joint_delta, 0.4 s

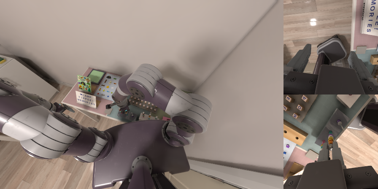R joints -50 10 54 89 -1 26 121, 281 73 163, 1 0 -100, -94 -34 -1, 12. L joints 52 10 29 110 0 30 -4, 262 445 235, 0 1 -100, 74 -68 0, 94. Torso joints 775. Base. Camera 7 -8 854, 49 -8 -87, -15 -99 0

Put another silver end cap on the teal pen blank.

R499504502498500496501489 B500500500
